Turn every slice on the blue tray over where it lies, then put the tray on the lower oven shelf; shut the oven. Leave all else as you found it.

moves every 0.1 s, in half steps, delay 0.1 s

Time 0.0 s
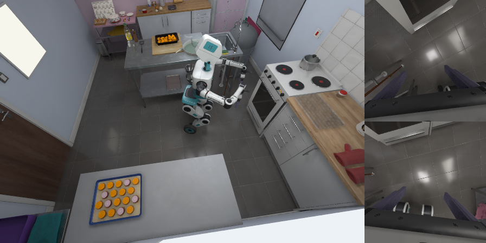C556 R646853548500600500474500404128e598785491 L681864644500600500474500403128e623806690

hold
R498480511508504504500 L494486492506500491500
R499450528523508511500 L486464478517502475500
R496412548543516521500 L477432462523508463500
R496378568560522527500 L471398444523516461500e521464494
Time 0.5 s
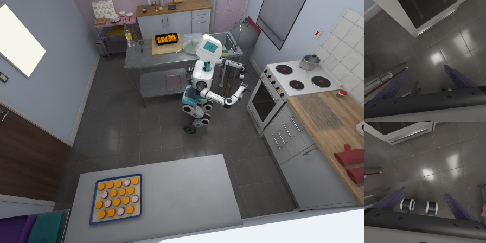C556 R646845552495599512469510405128e598784490 L679858640512599508473511404128e622806691

R496354578568526532500 L471376437513528470500e535422494
R498346581569526533500 L473368437502538486500e534396499
R498342581572526534500 L480364443488542494500e517410510
R500340580572526534500 L484360445476542491500e498436521
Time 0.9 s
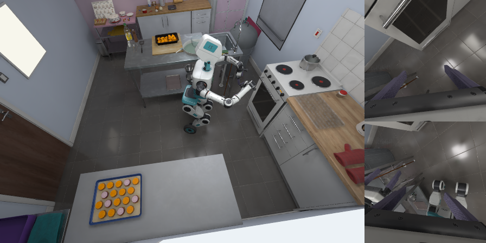C556 R646813569481578560446543427128e597783490 L673832627534594509456524413128e628792690

R503338578572526534500 L486354448462540483500
R504336576572526534500 L491348454454536475500
R506334568572526536500 L493350460447534469500
R509332558574526540500 L493354463443532467500
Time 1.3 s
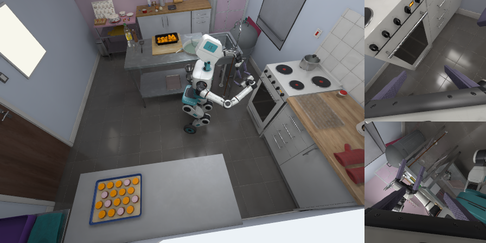C556 R646778585483531594423555468128e597788491 L670800617545584471435509425128e625781697

R515342534573522548500 L495380474451524471500
R522356499569514559500e490546507 L497416482467516479500
R529374461563506568500e486542501 L500454490482510489500
R533394431559500573500e478544494 L500482497
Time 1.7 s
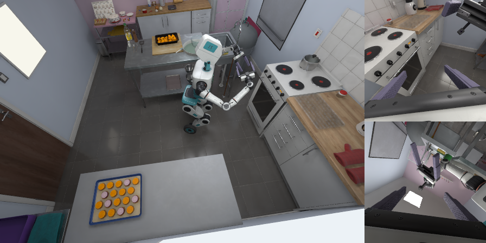C556 R650745589496477597404528502128e596798493 L669777611552562441424501435128e615780708

R537410413557494577500e475540486 L502496499e500506497
R539420401554490577500
R541426397553488578500
R541428395553488578500
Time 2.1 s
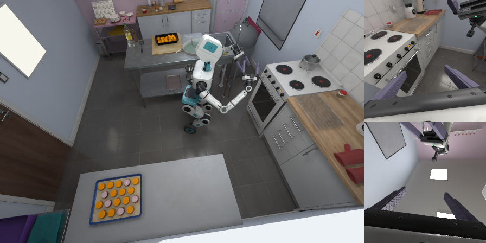C556 R658725569516442580404471498128e591805489 L669776611552561439424500435128e614781708

R541434397552488576500
R539442399552488576500
R531460405552492576500
R522486412550496577500
